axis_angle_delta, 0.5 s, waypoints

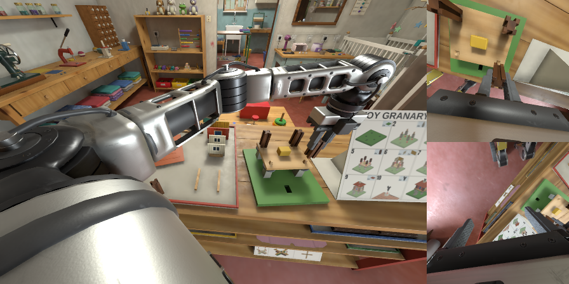R 343 -212 385, 0 0 -100, 0 100 0, 110. L 548 41 176, 0 0 -100, 72 -69 1, 23. Base. Head 43 43. Camera 100 57 481, 53 50 -68, 69 -73 0

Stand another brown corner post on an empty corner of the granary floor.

right position: 0.0 0.0 0.0
left position: 0.1 0.0 -0.9; rotation: -0.56 -0.67 -0.48 0.3; gripper: 0.0
base: 0.0 0.0 0.0
